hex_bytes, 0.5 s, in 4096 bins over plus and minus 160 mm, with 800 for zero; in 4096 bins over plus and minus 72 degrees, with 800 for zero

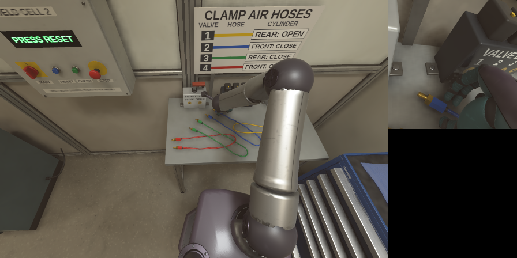R 155 745 587, -8 100 5, 58 0 81, 24, tips 15 27 124, 24 66 126, 6 66 125, -10 40 66, -21 39 60. Base. Camera 762, 0 84 54, 100 0 0

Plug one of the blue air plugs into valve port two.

7FE80D806800800800DAC80083B8068007BE80680D7D8808800800800800800800800800800
